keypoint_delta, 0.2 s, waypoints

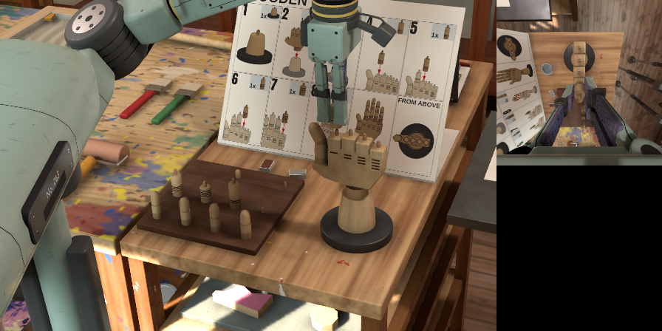R 95 581 1088, 0 100 0, -42 0 -91, 16. Base. Camera 799, -3 53 85, 100 6 0

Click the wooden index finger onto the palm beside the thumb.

R501502500494499486508499515 B500500500
